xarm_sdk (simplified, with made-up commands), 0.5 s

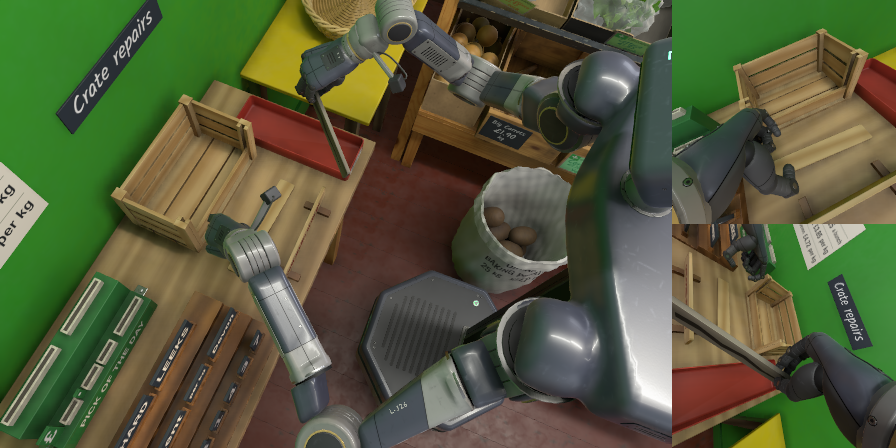R 550 -198 1060, 27 -13 -95, 67 74 9, 3, tips 15 36 124, 23 54 125, 6 54 125, -10 42 56, -22 42 51. L 584 103 953, -12 -34 -93, -99 8 10, 30, tips 16 -16 107, 16 -78 108, 6 -43 74, -10 -40 66, -21 -39 60. Camera 327 400 1883, 9 -38 -92, -93 -36 6
right.set_servo_cartesian([550.4, -198.4, 1060.0, 174.6, 16.7, 136.4])
right.set_gripper_position(25)
right.move_thumb(15.0, 36.2, 124.2)
right.move_index(23.4, 54.3, 125.1)
right.move_middle(6.0, 53.8, 125.0)
right.move_ring(-10.3, 42.0, 56.2)
right.move_little(-21.8, 41.7, 50.9)
left.set_servo_cartesian([583.7, 103.2, 953.5, 173.7, -20.5, -92.4])
left.set_gripper_position(267)
left.move_thumb(15.8, -15.5, 107.0)
left.move_index(16.0, -78.0, 107.7)
left.move_middle(6.0, -43.5, 73.9)
left.move_ring(-10.1, -40.3, 65.9)
left.move_little(-21.2, -38.9, 60.0)

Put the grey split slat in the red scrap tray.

right.set_servo_cartesian([586.0, -220.5, 1054.9, 190.0, 13.1, 154.7])
right.set_gripper_position(0)
right.move_thumb(16.9, 53.5, 117.6)
right.move_index(21.9, 46.9, 121.9)
right.move_middle(5.3, 44.4, 120.3)
right.move_ring(-10.5, 42.2, 56.1)
right.move_little(-21.0, 40.9, 51.2)
left.set_servo_cartesian([584.4, 90.6, 876.3, 179.9, -22.3, -94.2])
left.set_gripper_position(270)
left.move_thumb(16.1, -15.0, 106.7)
left.move_index(15.9, -77.9, 107.6)
left.move_middle(5.7, -43.6, 73.4)
left.move_ring(-10.1, -40.4, 66.0)
left.move_little(-20.9, -38.8, 60.0)
